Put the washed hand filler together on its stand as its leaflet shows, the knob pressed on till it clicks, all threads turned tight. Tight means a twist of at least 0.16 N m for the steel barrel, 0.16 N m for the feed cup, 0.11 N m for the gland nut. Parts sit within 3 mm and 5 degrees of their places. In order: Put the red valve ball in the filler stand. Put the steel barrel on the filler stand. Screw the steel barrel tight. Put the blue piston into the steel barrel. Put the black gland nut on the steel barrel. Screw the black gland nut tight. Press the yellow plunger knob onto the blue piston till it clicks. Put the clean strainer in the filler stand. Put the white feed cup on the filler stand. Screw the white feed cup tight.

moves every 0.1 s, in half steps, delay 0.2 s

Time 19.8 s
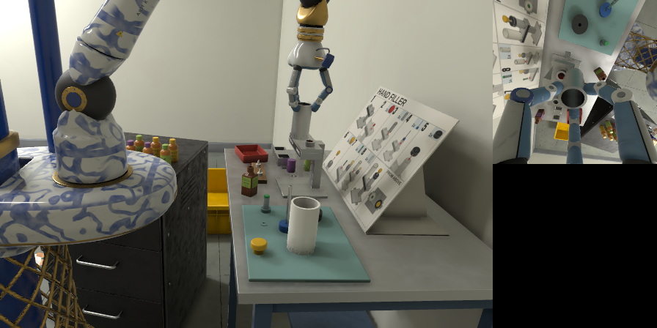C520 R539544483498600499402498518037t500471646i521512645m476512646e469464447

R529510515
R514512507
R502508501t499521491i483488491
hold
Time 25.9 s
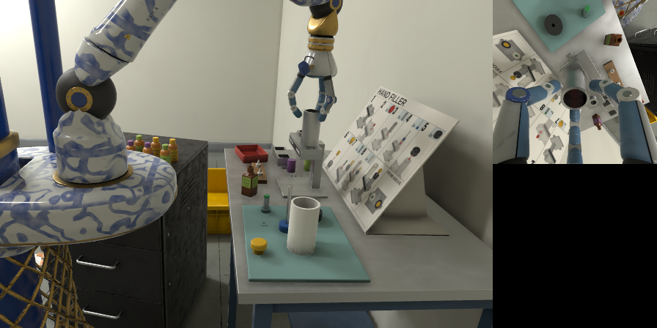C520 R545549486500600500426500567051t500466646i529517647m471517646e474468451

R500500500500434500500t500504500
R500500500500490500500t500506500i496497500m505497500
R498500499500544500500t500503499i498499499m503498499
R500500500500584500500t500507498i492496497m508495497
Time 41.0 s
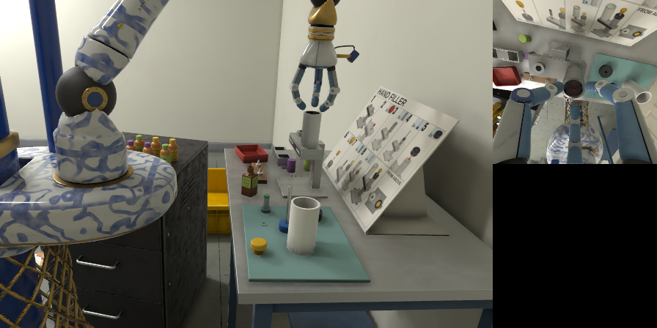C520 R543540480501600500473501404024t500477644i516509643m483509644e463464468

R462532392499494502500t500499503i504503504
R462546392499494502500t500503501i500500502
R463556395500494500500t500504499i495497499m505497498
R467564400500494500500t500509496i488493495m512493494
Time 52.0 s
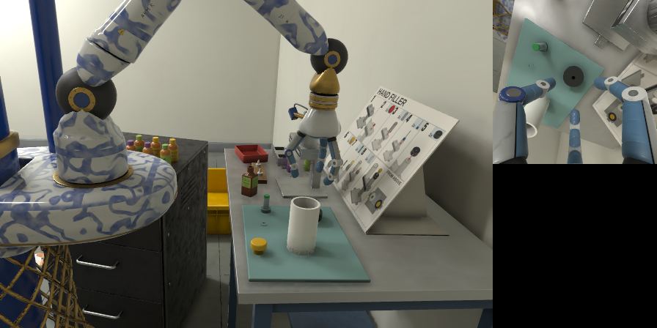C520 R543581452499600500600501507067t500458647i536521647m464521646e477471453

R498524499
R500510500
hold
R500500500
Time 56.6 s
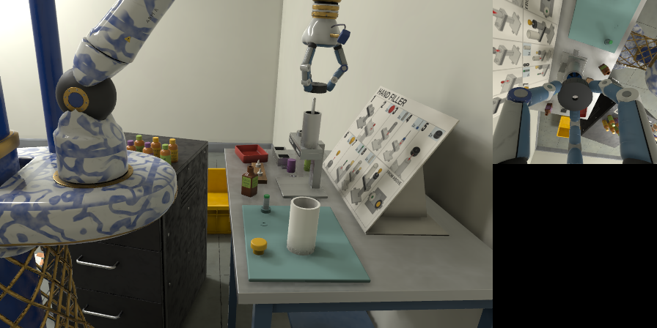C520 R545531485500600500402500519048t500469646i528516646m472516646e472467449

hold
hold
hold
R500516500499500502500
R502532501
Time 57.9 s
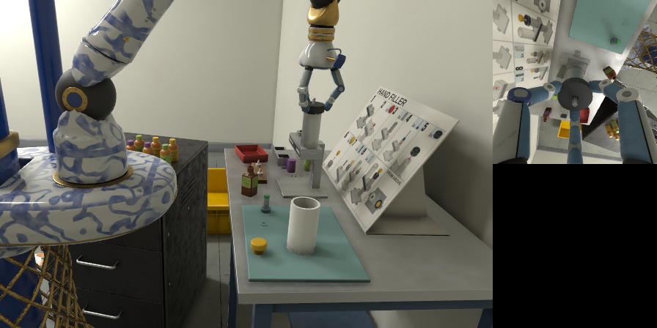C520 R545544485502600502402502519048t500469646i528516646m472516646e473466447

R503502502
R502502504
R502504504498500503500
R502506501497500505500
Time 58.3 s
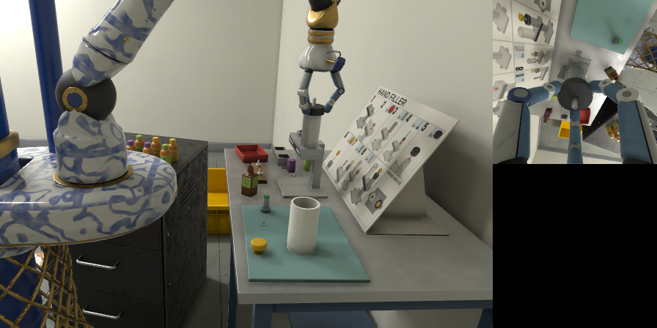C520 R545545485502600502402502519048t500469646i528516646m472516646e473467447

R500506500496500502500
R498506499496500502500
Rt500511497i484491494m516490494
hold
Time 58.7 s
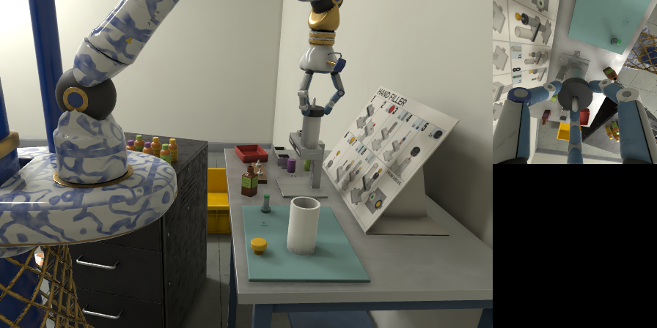C520 R545546486500600500402500519048t500469646i528516646m472516646e475468448

hold
R501502498500528500500
R501502498500558500500t500511497i485492495m515491494
R500502500500586500500t500510497m514491494
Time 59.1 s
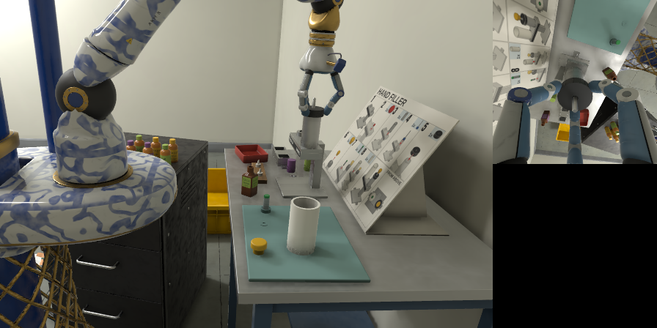C520 R545546485499600499406500533048t500469646i527517646m472516646e475468449

R500502500500606500500i486493495m514491495
R500502500499616502500
R500502500499618502500t500509497
R500502500500618500500
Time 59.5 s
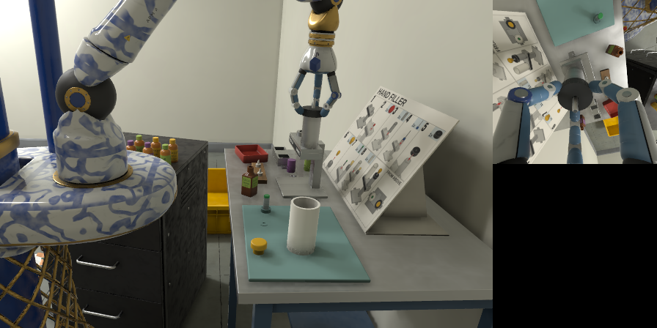C520 R545546485500600500448500585048t500469646i527517646m472516646e473467452

R500502500500616500500
R500502500500616500500
R502502501499616502500
R502502501501616503500
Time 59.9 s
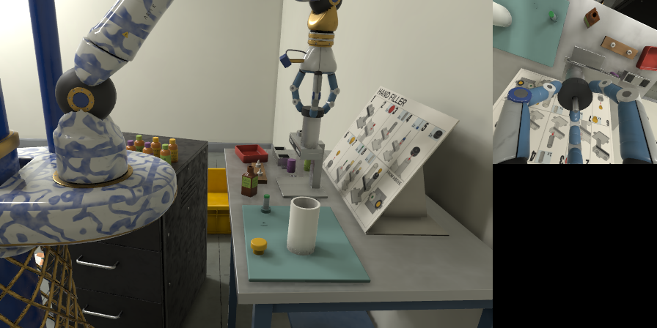C520 R545546485500600500534500594048t500469646i528517646m472516646e471466456

R500502500500616500500
R500502500500616500500
R500502500500616500500
R500502500500616500500
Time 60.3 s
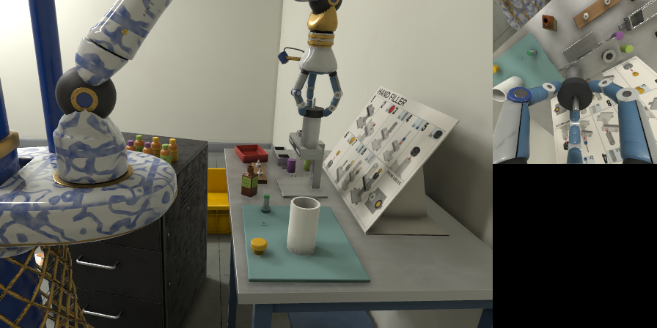C520 R545546486500600500594500533048t500468646i528516646m472516646e470466460

R500502500499616502500
R500502500499614502500
R500502500500616500500
R500502500500616500500
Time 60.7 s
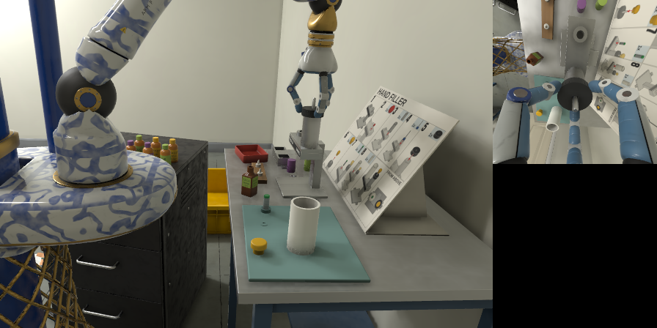C520 R545546486500600500585500448048t500468646i528516646m472516646e468466464

R500502500500616500500
R500502500499616502500
R500502500499612502500t500508498i490495497m510494496
R500502500500594500500t500503499i496498499m503498499
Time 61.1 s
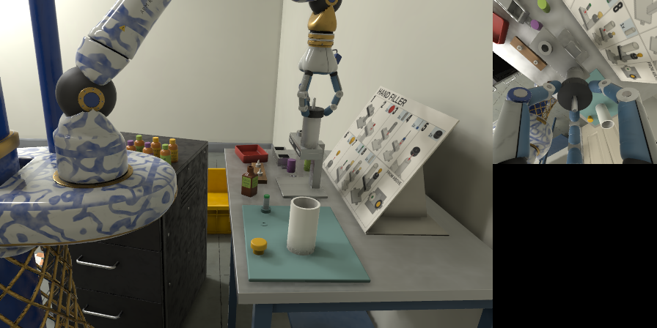C520 R545546486500600500513500401048t500468646i528516646m472516646e467467468

R500502500500566500500t500499500i501500500m499500500
R500502500500510500500t500498500i501501500m499500500
R500502500500456500500t500498500i501501500m499501500
R500500500500416500500t500498500i502501500m498501500
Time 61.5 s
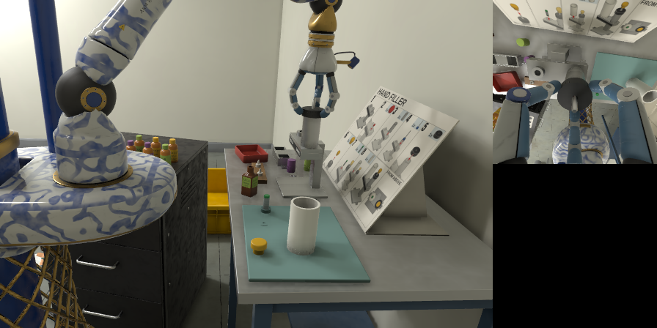C520 R545546486500600500468500405051t500467646i529517646m470516646e467467470

R500498500501394498500t500496500i504502500m497502500
R500498500501386498500t500497500i503501500
R499500497500384500500t500497500m498502500
R501500498500384500500i501501500
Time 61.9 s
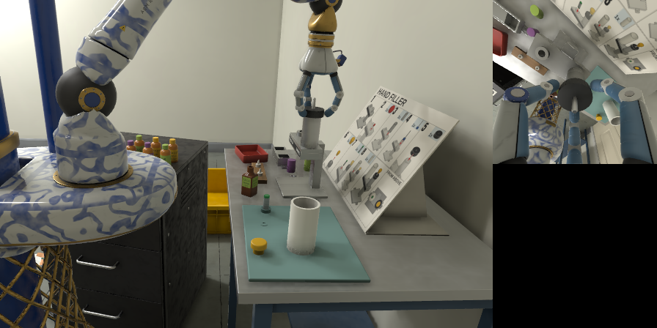C520 R545546486500600500541500409058t500463646i532519646m468518646e468467467

R500500500501384498500i501501500e503498488
R500500500501384498500
R500500500500384500500
R501498498500384500500
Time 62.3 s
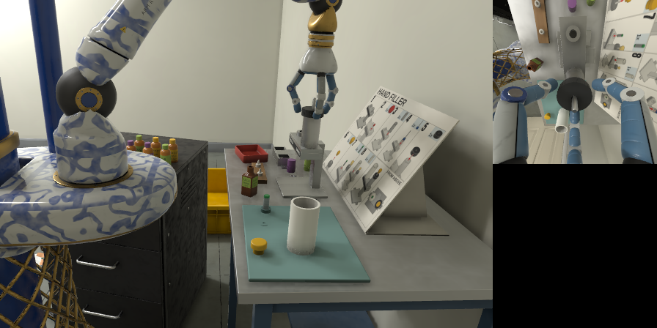C520 R545547486501600500597499475061t500462646i533519646m467519646e469466463

R500498500501384498500
R500500500501386498500
R500500500500386500500
R500500500500384500500
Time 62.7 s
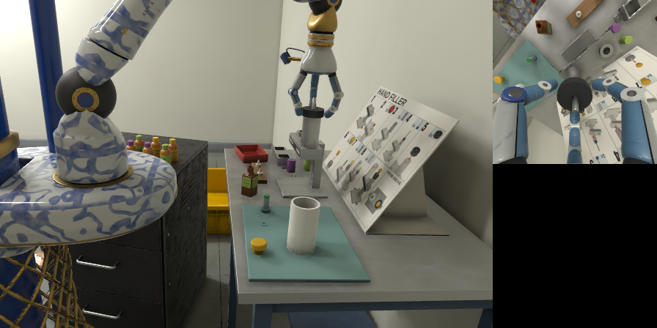C520 R545547486501600500581499559061t500462646i533520646m467519646e470466459

R498500499500384500500
R498500499500384500500
R500500500501384498500
R500500500501384498500
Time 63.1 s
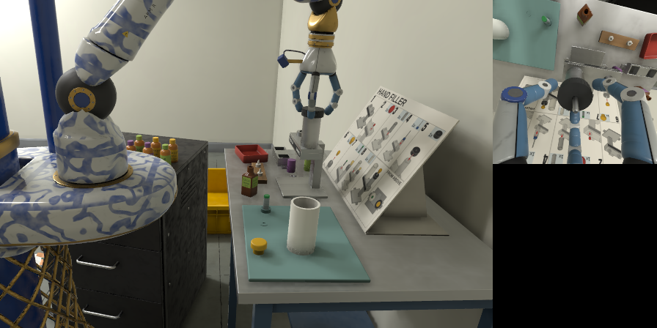C520 R545547486500600500494500600061t500462646i533520646m467519646e472467455

R498498499500386500500
R500498500500384500500
R500500500501388498500t500502500i499499500m502499500
R500500500501406498500t500504500i497498500m503498500
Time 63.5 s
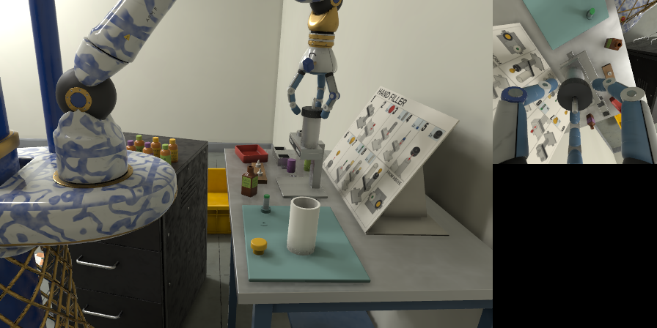C520 R545546486500600500426500567061t500462646i533520646m467519646e474467451

R500500500500434500500
R500500500500490500500t500504500i496498500m504498500
R500500500500544500500t500504501i497498501m503498501
R500500500500582500500t500504501i497498501m503498501
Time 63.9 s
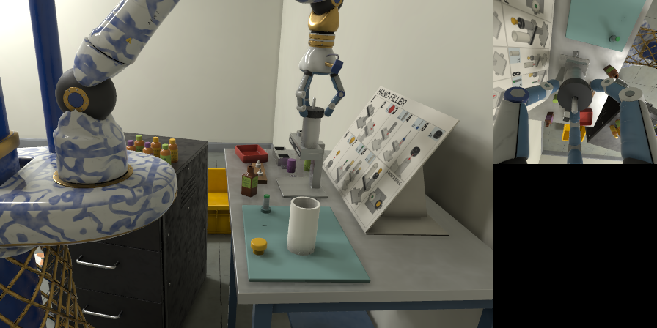C520 R545547485500600500404500528054t500466646i530518646m470517646e475468449

R500500500499606502500t500501500i500499500m500499500
R500500500499616502500t500504498i494496498m506496498
R500500500500616500500t500508497i489494496m511493496
R500500500500616500500t500511496i486493495m513492495
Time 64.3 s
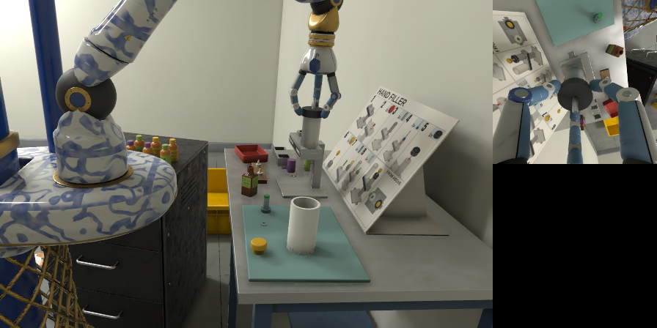C520 R545547486500600500448500586051t500467647i529517647m471517647e473467452

R500500500499616502500i486493495
R500500500499616502500
R500498500500616500500
R500498500500616500500
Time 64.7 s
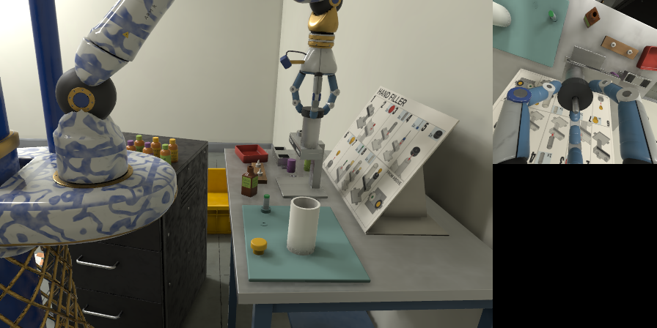C520 R545547485500600500544500590048t500468646i528516646m472516646e471467456

R500500500500616500500
R500498500499616502500
R500498500499616502500
R500500500500616500500
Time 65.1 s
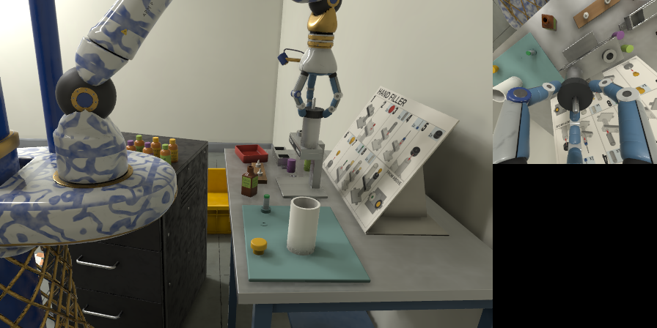C520 R545547485500600500598500522048t500468646i528516646m472516646e470466460

R500498500500616500500
R500498500500616500500
R500500500500614500500
R500498500500614500500
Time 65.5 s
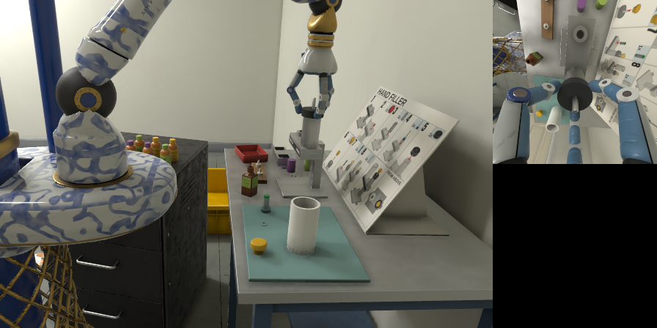C520 R545547485501600500579499438048t500468646i528516646m472516646e468466464

R502498501499616502500
R500500500499616502500
R500500500500612500500t500508498i491494497m509495497
R500498500500594500500t500503499i497498499m503498499
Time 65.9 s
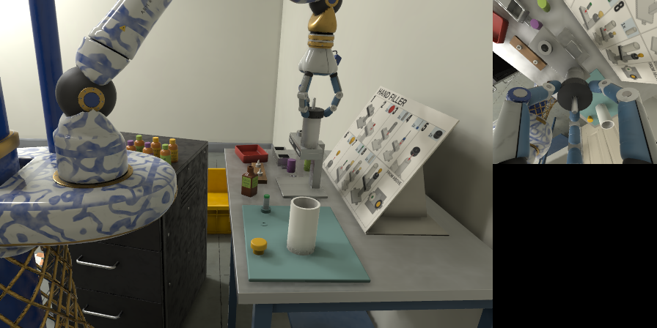C520 R545547486500600499513499401048t500468646i528516646m472516646e467467469

R500498500500570500500t500499500i501500500m500501500
R500500500500540500500t500499500i501501500m499501500
Rt500498500i502501500m499500500
Rt500498500i502501500m498501500
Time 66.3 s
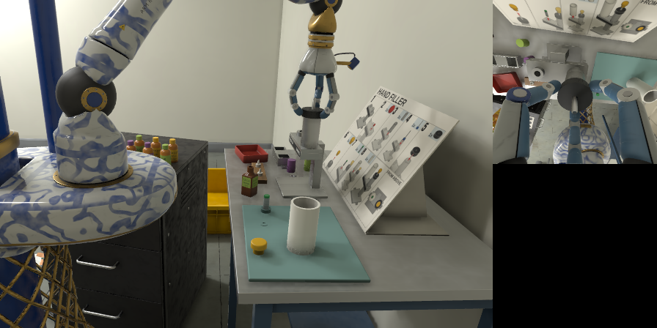C520 R545547486500600500460500408052t500466646i529517646m471517646e467468471

Rt500496500i503502500m497501500
hold
Ri502501500m498501500
R500498500500496500500t500499500
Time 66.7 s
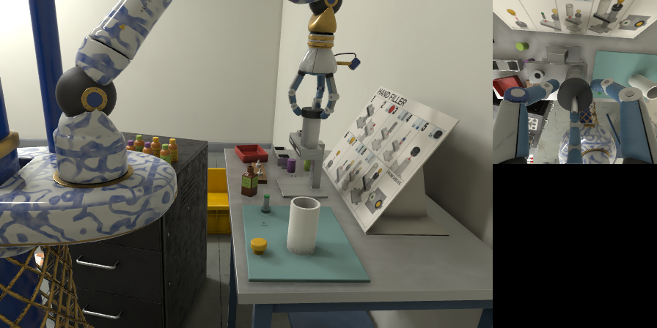C520 R545547485500600500459500409058t500462646i532519646m468518646e467468471

R500498500500472500500t500499500i501501500m499501500
R500500500500444500500
R500500500500416500500
R500500500500394500500
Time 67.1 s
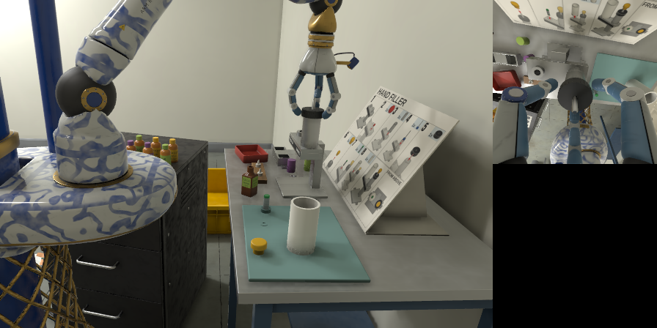C520 R545547486500600500489500401061t500461646i533520646m467519646e467467470

R499498497501386498500
R499498497501384498500
R500500500500384500500
R502500501500384500500
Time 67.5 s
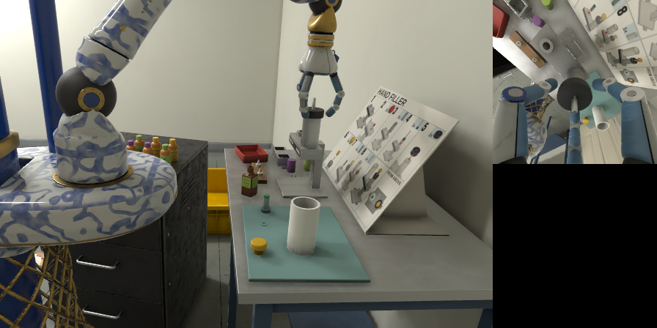C520 R545547485501600500569499427061t500461646i533520646m467519646e468466466

R500500500500384500500
R498500499501384498500
R500500500503384499500
R500498500500386500500
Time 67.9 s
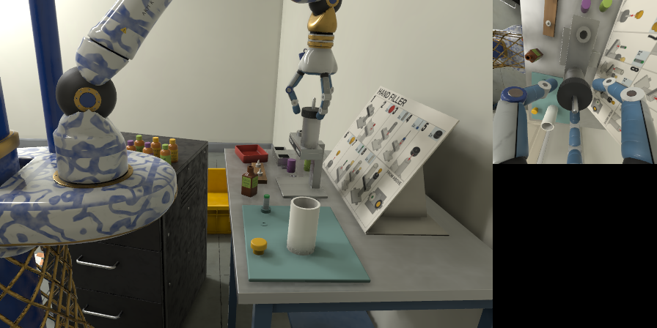C520 R545547485501600500600499497061t500461646i533520646m467519646e469466462

R501498498500386500500
R500498500500384500500
R500500500500384500500e505500489
R500500500501384498500
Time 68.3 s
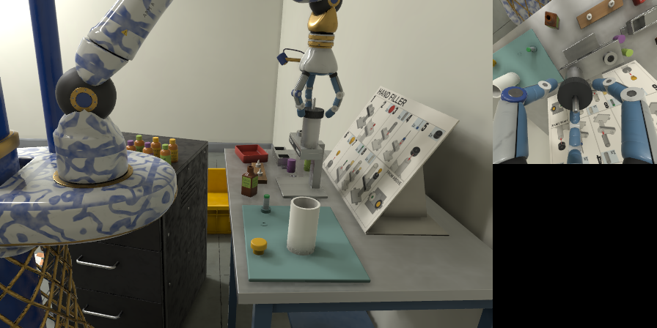C520 R545547485500600500566500575061t500461646i533520646m467519646e471466457

R500500500501384498500
R498500499500384500500
R500500500500384500500
R500500500501384498500
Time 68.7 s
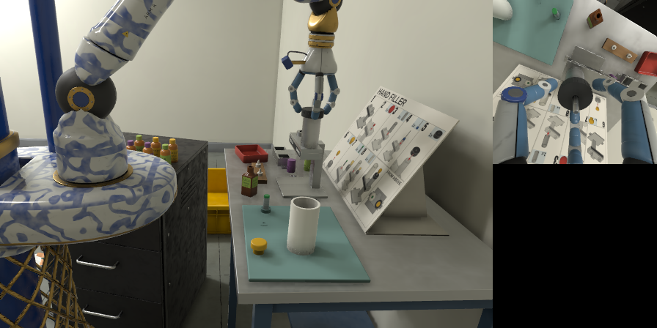C520 R545547485500600500483500599061t500461646i533520646m467519646e472467454

R498500499501386498500
R498500499500388500500t500502500i498498500m502499500
R500500500500406500500t500505500i497497500m504498500
R500500500501434498500i496497500
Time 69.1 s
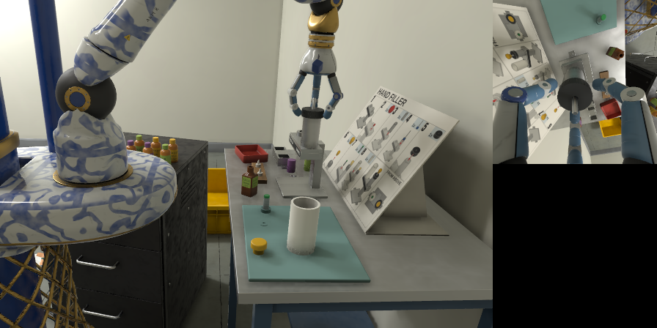C520 R545547485499600500413500550061t500462646i533520646m467519646e474468450

R500498500500490500500t500505500i496498500m504498500
R500498500500544500500t500504500i496498500m504498500
R500500500500584500500t500501500i500500501m501500500
R500500500500606500500t500504499i494497499m505496499
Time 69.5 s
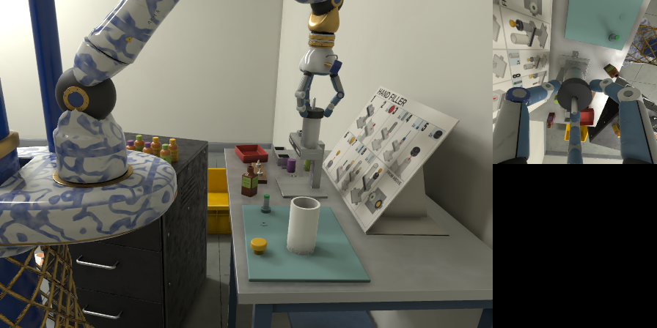C520 R545547485500600500412500547051t500467647i529517646m471518646e474468449

R499500502499614502500t500508497i489494496m510493496
R500500500499616502500t500510496i485492494m513491495
R500500500499616502500t500510497i486493495
R500500500500616500500m512493496
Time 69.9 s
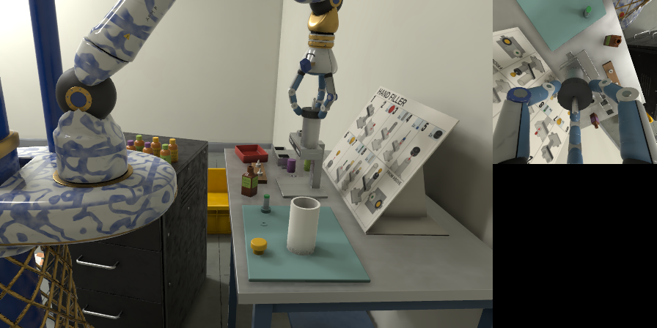C520 R545547485500600500468500595049t500468646i528516646m472516646e473467453

R500500500500616500500
R500500500499616502500
R500500500499616502500
R500500500500616500500
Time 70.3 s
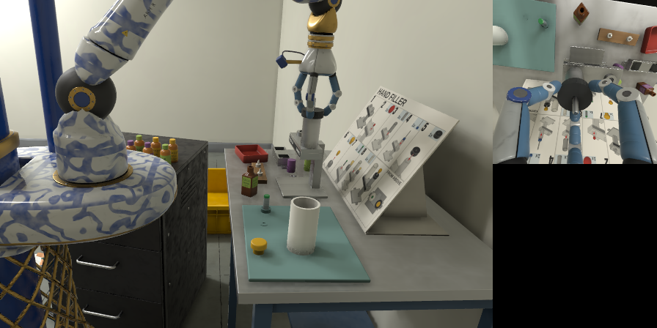C520 R545547486500600500554500584048t500468646i528516646m472516646e471466457

R501500498500616500500
R501500498499616502500
R500500500499616502500
R500500500500616500500
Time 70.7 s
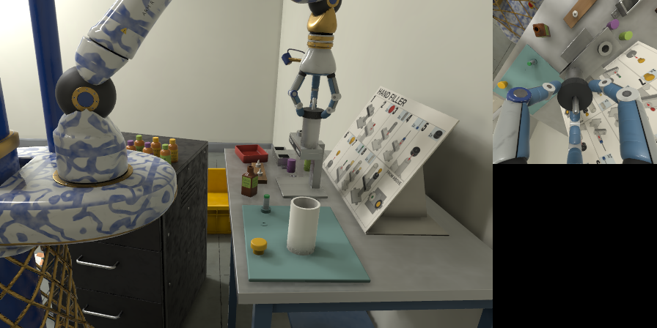C520 R545547486500600500600500500048t500468646i528516646m472516646e469466461

R500500500500616500500
R500500500500614500500
R500500500500614500500
R500500500500616500500
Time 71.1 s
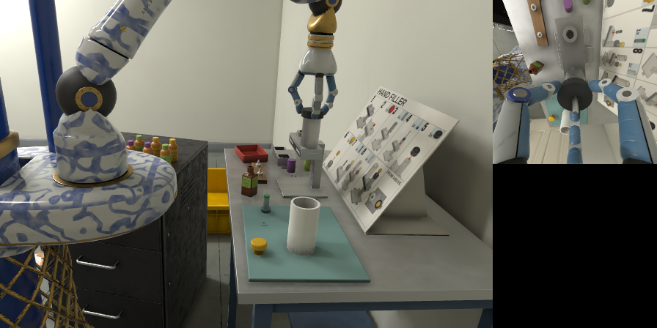C520 R545547486500600500572500430048t500468646i528516646m472516646e468466465

R500500500499616502500
R500500500499612502500t500507498i490495497m509495498
R500500500500594500500t500502499i497498499m503498499
R500500500500566500500t500499500i501500500m499500500
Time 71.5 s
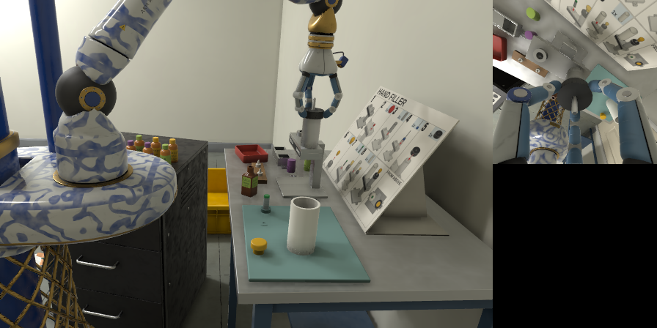C520 R545547486500600499492499400048t500468646i528516646m472516646e467467470

R500500500500512500500t500499500i501501500m499501500
R500500500500456500500t500498500i501501500m499501500
R500500500500416500500t500498500i502501500m498501500
R500498500501394498500t500496500i504502500m497502500
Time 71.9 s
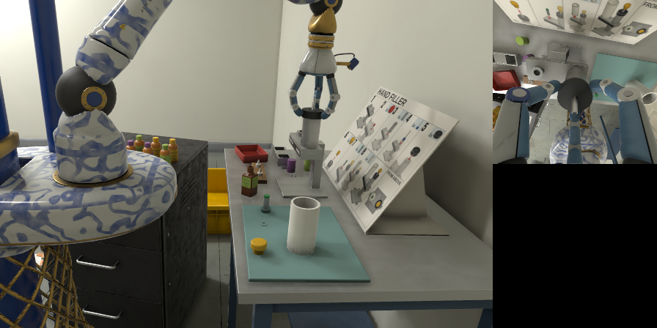C520 R545547486500600499480499402052t500466646i530517646m470517646e467467470

R498498499501386498500i503501500
R499498497500384500500i502501500
R501500498500384500500t500498500i501501500
R502500501501384498500
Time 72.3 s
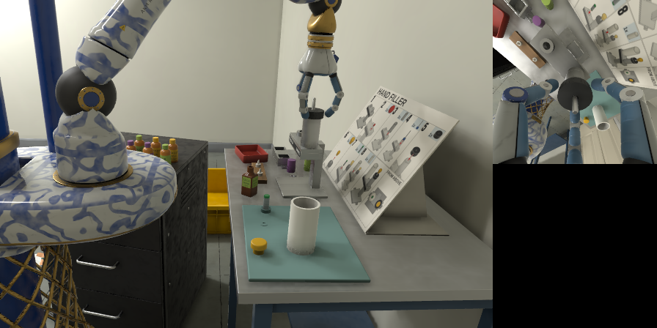C520 R545547485500600499560499420059t500463646i533518646m467519646e468466466

R500500500501384498500m499500500
R498500499500384500500
R500500500500384500500
R500498500500384500500
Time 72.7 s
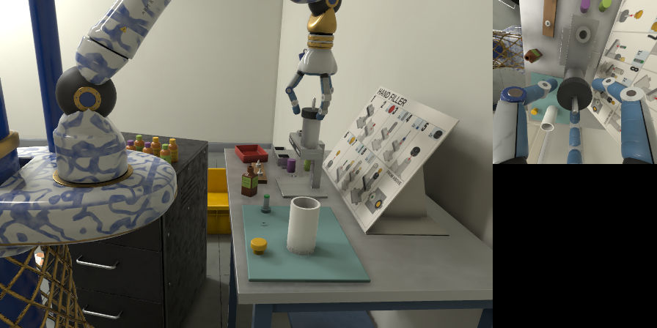C520 R545547485501600500600499496061t500461646i533519646m467519646e469466462

R500498500500384500500
R500500500500384500500
R500500500502386501500
R500500500502386501500
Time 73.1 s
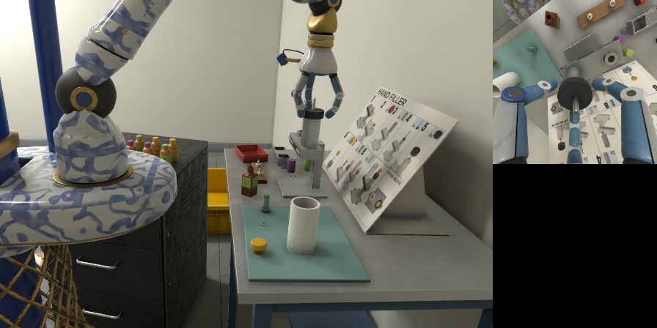C520 R545547485500600500557500582061t500461646i533519646m466519646e471466458

R500500500501384498500e503502488
R498500499501384498500
R498498499501384498500
R500500500501384498500
